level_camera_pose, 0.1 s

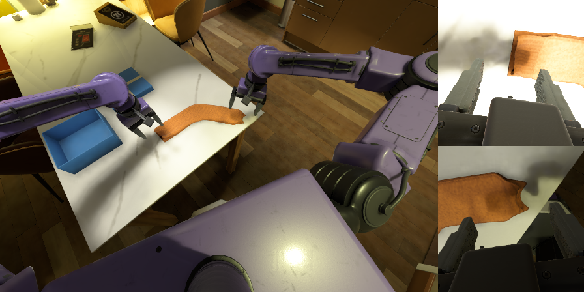R 99 492 422, -14 99 3, 97 14 -21, 94. L -257 496 326, 9 99 9, 73 -12 67, 67. Base. Head -23 63. Camera 1315, 0 89 45, 100 0 0
R525623356486599503597514479094 L436624331509599509573488567067 B500500500 E500500

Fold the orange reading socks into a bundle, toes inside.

R521616354488599502597513479094 L426615321507600506574491567082
